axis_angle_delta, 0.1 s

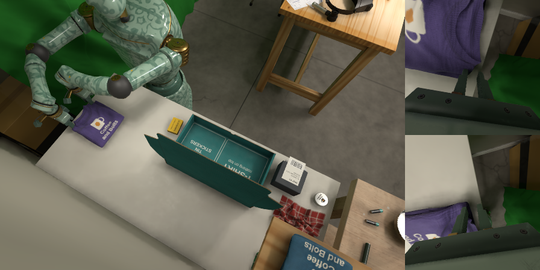R 609 -120 812, 0 2 -100, -1 -100 -2, 22. L 459 -121 815, -1 1 -100, 0 -100 -1, 22. Base. Camera 752 682 1864, -36 -17 -92, -47 88 2

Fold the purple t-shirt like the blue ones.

right position: 0.0 -0.8 0.1; rotation: -1.00 0.06 -0.02 1.2; gripper: 2.5
left position: 0.0 -0.8 0.1; rotation: -1.00 -0.01 0.03 1.2; gripper: 2.5
base: 0.0 0.0 0.0
